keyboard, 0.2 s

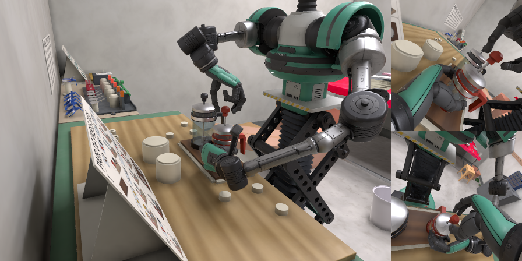R 94 245 825, 0 100 0, 100 0 0, 33, tips 15 23 124, 24 70 125, 6 71 126, -10 40 66, -21 39 59. L 92 373 818, 44 24 86, 89 0 -46, 63, tips 15 -8 124, 24 -86 125, 6 -87 125, -10 -43 58, -21 -41 53. Base. Camera 466, 0 36 93, 100 -1 0

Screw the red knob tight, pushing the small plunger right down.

R> x1 middle 0 -2 -1 L> x15 thumb 1 -1 0 middle 0 1 1
